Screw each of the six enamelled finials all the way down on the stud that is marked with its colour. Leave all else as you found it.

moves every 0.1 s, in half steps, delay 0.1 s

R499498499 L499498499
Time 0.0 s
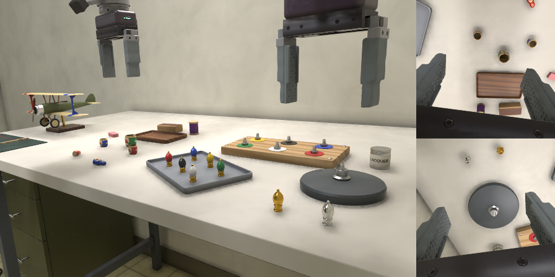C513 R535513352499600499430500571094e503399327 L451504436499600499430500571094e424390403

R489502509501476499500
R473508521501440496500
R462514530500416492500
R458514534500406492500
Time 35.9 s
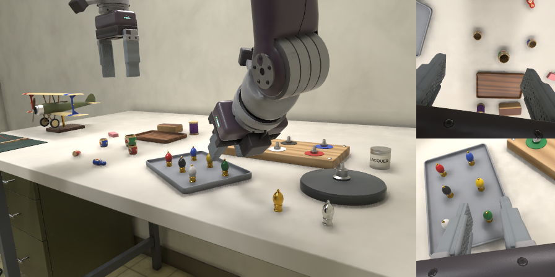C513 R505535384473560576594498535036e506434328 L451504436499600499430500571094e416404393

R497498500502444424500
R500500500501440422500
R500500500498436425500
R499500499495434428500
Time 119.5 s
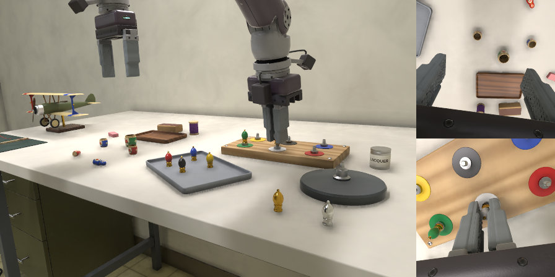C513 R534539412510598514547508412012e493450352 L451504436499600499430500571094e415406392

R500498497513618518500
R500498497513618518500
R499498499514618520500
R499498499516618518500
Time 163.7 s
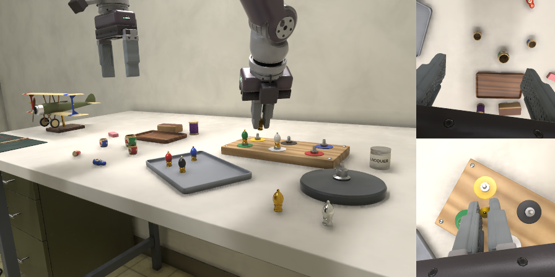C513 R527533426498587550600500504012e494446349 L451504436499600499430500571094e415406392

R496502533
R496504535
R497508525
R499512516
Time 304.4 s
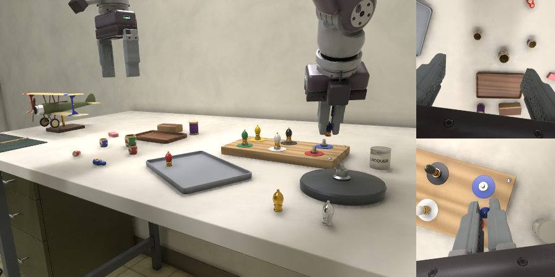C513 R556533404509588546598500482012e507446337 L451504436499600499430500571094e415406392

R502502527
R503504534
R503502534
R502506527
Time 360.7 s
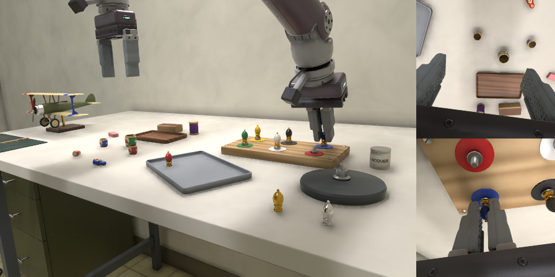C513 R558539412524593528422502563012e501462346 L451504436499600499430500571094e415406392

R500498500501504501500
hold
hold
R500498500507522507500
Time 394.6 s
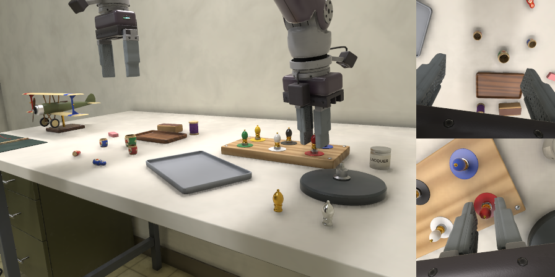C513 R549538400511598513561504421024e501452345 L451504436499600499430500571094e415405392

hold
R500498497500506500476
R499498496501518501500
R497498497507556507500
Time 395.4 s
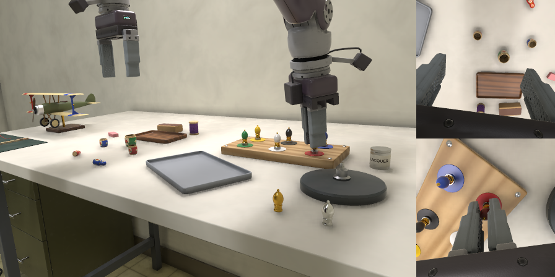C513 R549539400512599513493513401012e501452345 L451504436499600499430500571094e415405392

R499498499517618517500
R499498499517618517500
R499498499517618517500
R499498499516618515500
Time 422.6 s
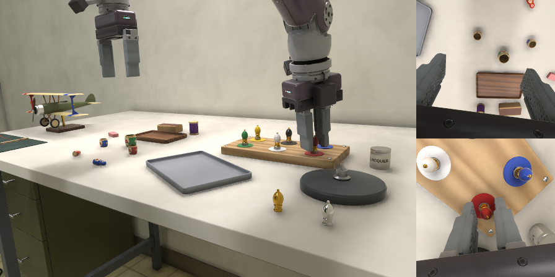C513 R549540400511598513584483552024e501453345 L451504436499600499430500571094e415405392

R499498499486382483500
R499498499486382483500
R499498499486382483500
R497498497486382483500
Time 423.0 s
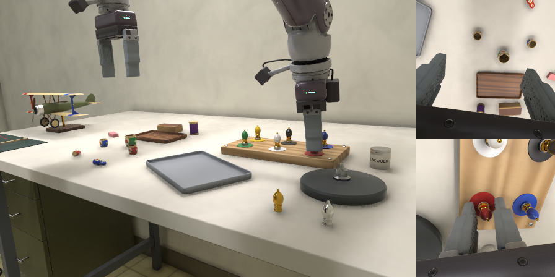C513 R549540400511598513522485596024e501453345 L451504436499600499430500571094e415405392

R499498496486382483500
R500498497486382483500
R499498499486382483500
R499498499486382483500
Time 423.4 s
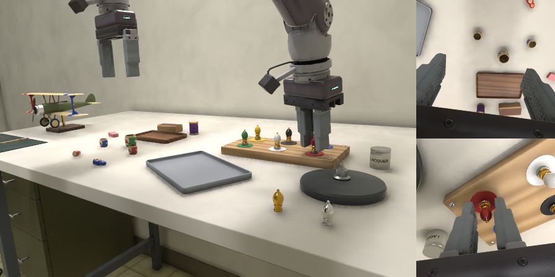C513 R549540400511598513430499571024e501453345 L451504436499600499430500571094e415405392

R497498497486382483500
R499498496486382483500
R500496497484382482500
R499496499484382482500
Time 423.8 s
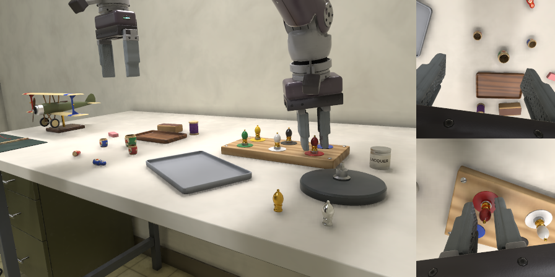C513 R549540400511599513401511501024e501453345 L451504436499600499430500571094e415405392

R499498499486382483500
R499498499486382483500
R499498499486382483500
R499498499486382483500
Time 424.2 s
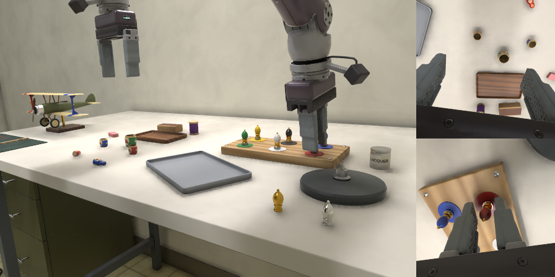C513 R549540400512599513448517416024e501453345 L451504436499600499430500571094e415405392

R500498497486382483500
R500498497486382483500
R497498497486382483500
R497498497487390484500
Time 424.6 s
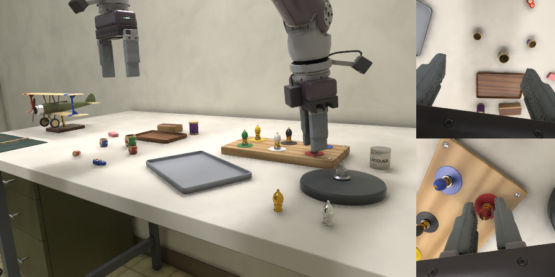C513 R549540400512599513523510403024e501453345 L451504436499600499430500571094e415405392

R499498499493430490500
R499498499499474496500
hold
hold
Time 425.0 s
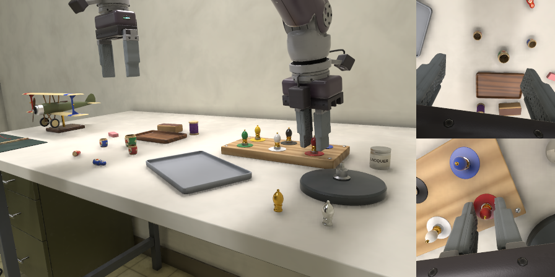C513 R549540400512598513562503421024e501453345 L451504436499600499430500571094e415405392

R500498497501506501476
R500498497501518504500
R499498499506554508500
R499498499511592511500
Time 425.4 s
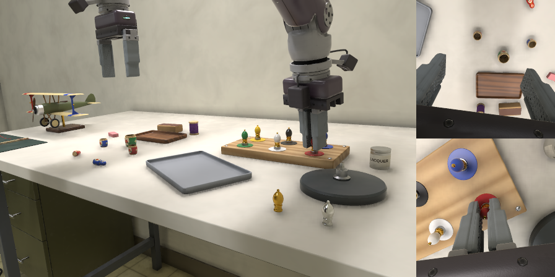C513 R549540400511599513552505415012e501453345 L451504436499600499430500571094e415405392

R499498499514608514500
R499498499514612517500
R500498497514612517500
R500498497516612515500
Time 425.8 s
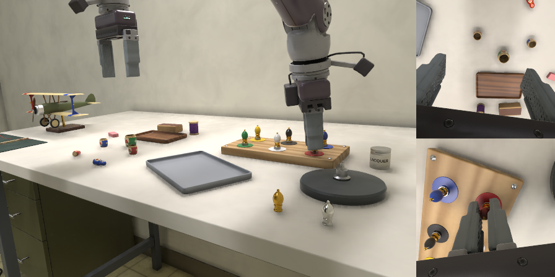C513 R549540400511599512475514404013e501453346 L451504436499600499430500571094e415405392

R499498499517614514500
R499498499517614514500
R499498499516612515500
R499498499516612515500
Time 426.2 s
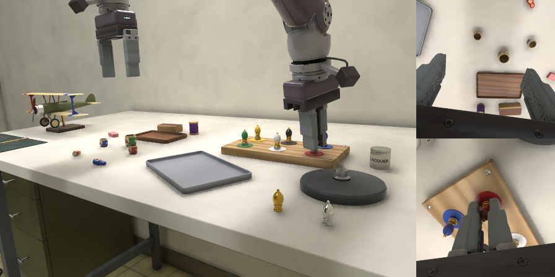C513 R549540400511599512411516458013e501453346 L451504436499600499430500571094e415405392

R499498499516612515500
R499498499516612515500
R497498497514612517500
R497500497514612517500
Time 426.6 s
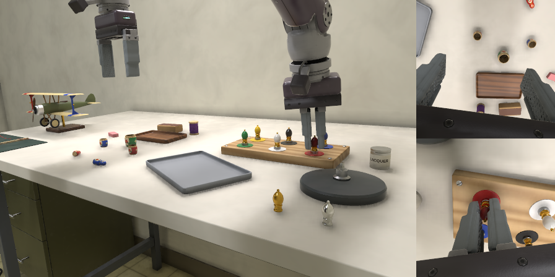C513 R549540400512598513408506540012e501453345 L451504436499600499430500571094e415405392

R497498497514614517500
R499498499514614517500
R499498499514612517500
R499498499514612517500
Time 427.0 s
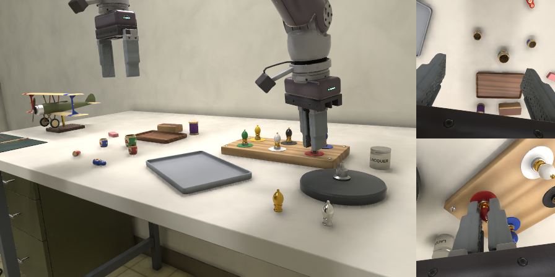C513 R549540400511599513469491595012e501453345 L451504436499600499430500571094e415405392

R501498499516614515500
R501498499516614515500
R501498499516614515500
R503500497516610515500
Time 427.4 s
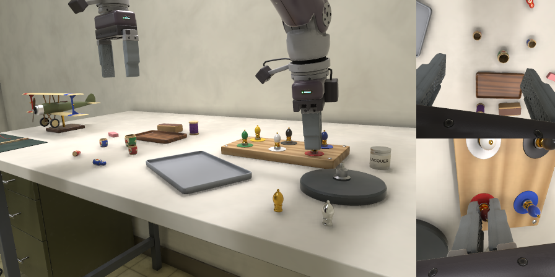C513 R548540401511599512551484585013e501453346 L451504436499600499430500571094e415405392

R501500496513588510500
R501500496510562507500
R500500497506542506500
R500500494503528503500
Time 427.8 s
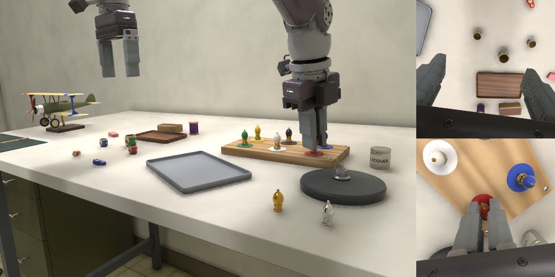C513 R549539401511599513590485541013e501453345 L451504436499600499430500571094e415405392

R500500494503516500500
hold
hold
R500498497500500500500
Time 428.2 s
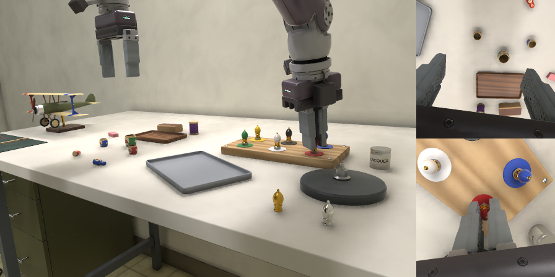C513 R549539401511598514594485531012e501453345 L451504436499600499430500571094e415405392

hold
hold
hold
R499498499500500500500
hold
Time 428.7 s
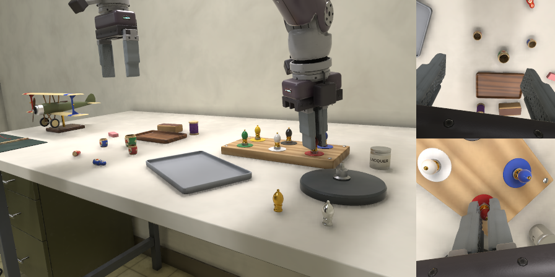C513 R549539401510599513594486531012e501453345 L451504436499600499430500571094e415405392

hold
hold
R500498497501500499518
hold
R499500496500498497500
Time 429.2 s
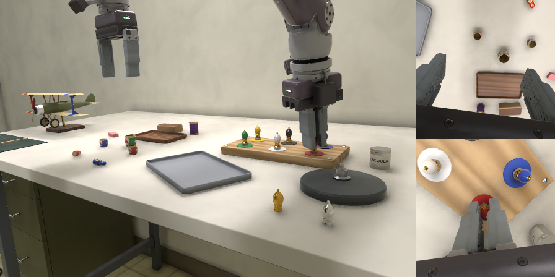C513 R549539401510599513594486531014e501453345 L451504436499600499430500571094e415405392

R499500496
R499498496499500499518
R499486496
R497466497500500500523
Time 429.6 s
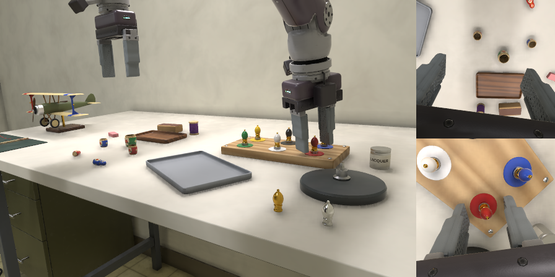C513 R549539400511599513594485532048e501452345 L451504436499600499430500571094e415405392

R491446492
R486432483500500500523
R474426469
R462430453
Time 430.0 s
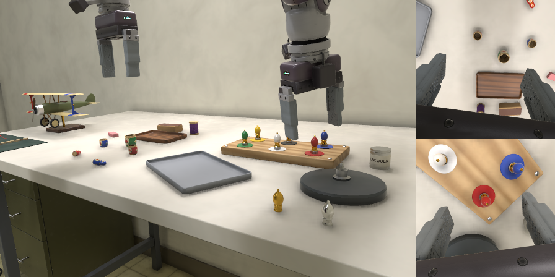C513 R547528398512598513593484532094e498438342 L451504436499600499430500571094e415405392

R450440442
R446448435
R449456438
R455462446
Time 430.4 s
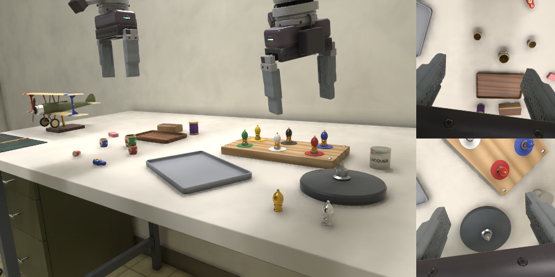C513 R538517388512598514593484532094e493422336 L451504436499600499430500571094e415405392

R463470458
R473478468
R483486477
hold
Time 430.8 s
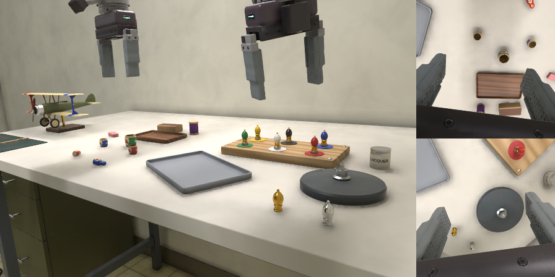C513 R530510379512598514593484532094e487412329 L451504436499600499430500571094e415405392

R497498497
hold
hold
hold
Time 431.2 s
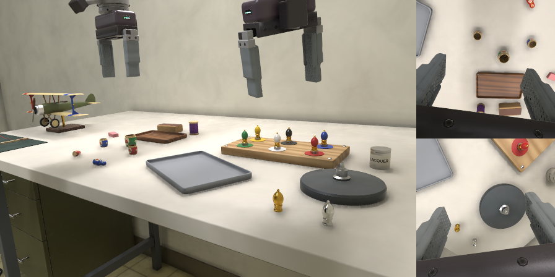C513 R529510378512598513594485532094e486411328 L451504436499600499430500571094e415405392

hold
hold
hold
hold
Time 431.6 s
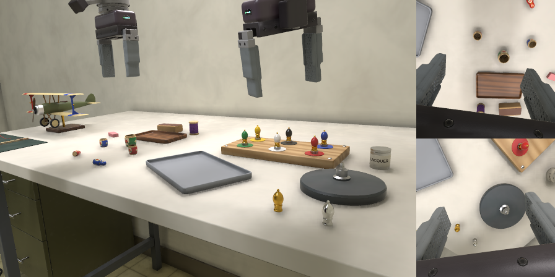C513 R529510378512598513594485532094e486411328 L451504436499600499430500571094e415405392

hold
hold
hold
hold
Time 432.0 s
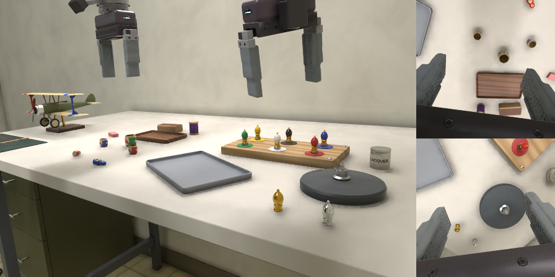C513 R529510378512598513594485532094e486411328 L451504436499600499430500571094e415405392

done
